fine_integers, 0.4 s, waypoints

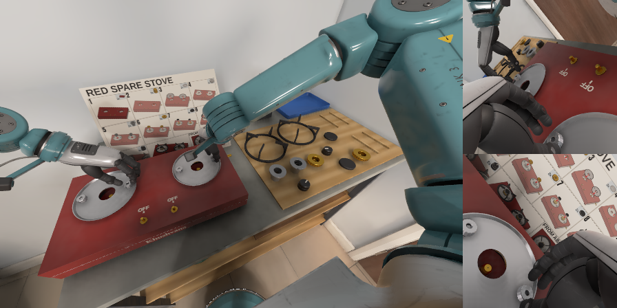R 512 -109 927, 3 -10 -99, 99 10 2, 23, tips 15 27 125, 24 65 125, 6 65 125. L 514 140 926, 0 -12 -99, 13 98 -11, 22, tips 16 -28 124, 24 -65 126, 6 -65 125. Base. Head -23 46. Camera 180 -31 1275, 64 -27 -72, -39 -92 0
51182,-10931,92716,20459,22687,-858,2330,1455,2658,12454,2373,6466,12487,576,6511,12530,51353,13990,92623,2077,31244,-1815,2185,1617,-2833,12440,2429,-6543,12566,622,-6493,12528,0,0,0,-3980,7993

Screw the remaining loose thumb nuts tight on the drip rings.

51139,-10981,92770,12067,28451,-921,2330,1463,2697,12474,2373,6566,12587,676,6611,12530,51212,14000,92715,-8200,30427,-1862,2220,1539,-2818,12441,2431,-6494,12570,622,-6525,12530,-3,-6,1,-3957,7996
